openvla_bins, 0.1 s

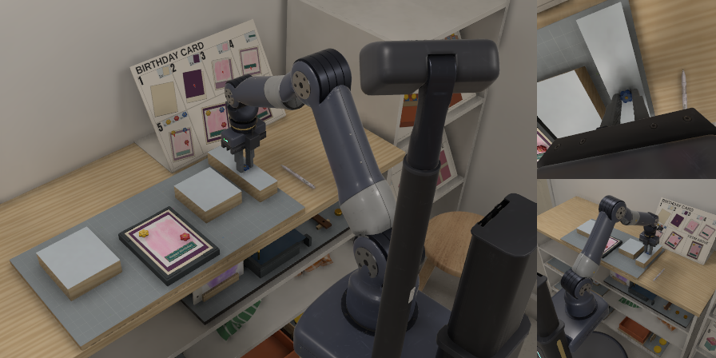R -60 -38 1748, 0 77 64, 75 -42 51, 21. Base. Camera 1152, 0 -77 -64

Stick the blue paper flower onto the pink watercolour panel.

127 126 125 128 128 128 32 128 128 128
